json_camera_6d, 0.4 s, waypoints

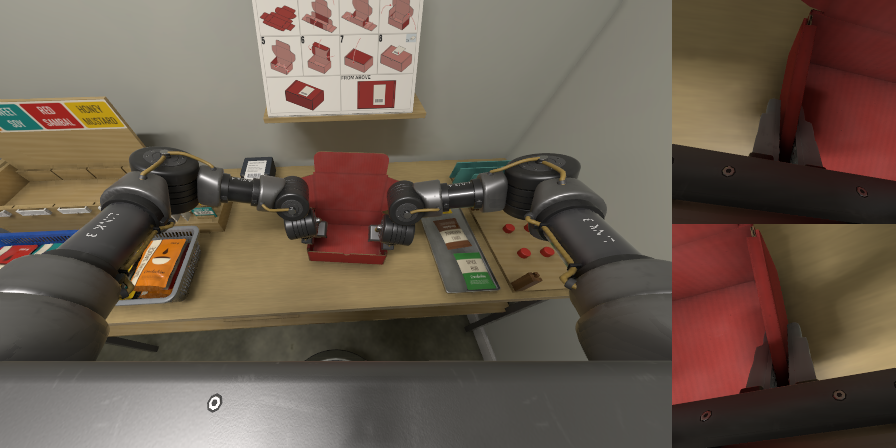R 156 45 753, 4 15 99, 100 5 -5, 9. L -79 27 766, 4 13 99, 100 5 -4, 9. Base. Head 0 54. Camera 1533, 0 -59 -81
{"right": {"position": [0.156, 0.045, 0.753], "rotation": [0.059, -0.988, 0.143, 0.998, 0.053, -0.046], "gripper": 0.009}, "left": {"position": [-0.079, 0.027, 0.766], "rotation": [0.056, -0.990, 0.132, 0.998, 0.051, -0.045], "gripper": 0.009}, "base": [0.000, 0.000, 0.000], "head": [-0.001, 0.943]}

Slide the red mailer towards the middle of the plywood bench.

{"right": {"position": [0.113, 0.045, 0.767], "rotation": [-0.008, -0.989, 0.147, 1.000, -0.009, -0.004], "gripper": 0.008}, "left": {"position": [-0.122, 0.042, 0.769], "rotation": [-0.010, -0.991, 0.134, 1.000, -0.011, -0.004], "gripper": 0.008}, "base": [0.000, 0.000, 0.000], "head": [-0.001, 0.943]}
